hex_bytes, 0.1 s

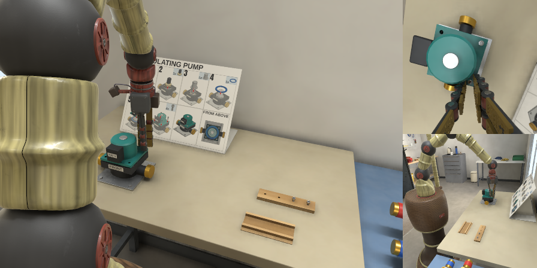R -154 522 859, -1 100 0, 3 0 100, 15. Base. Camera 618, 2 49 87, 100 -4 0

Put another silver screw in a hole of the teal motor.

8058057D8800800800E34800800800
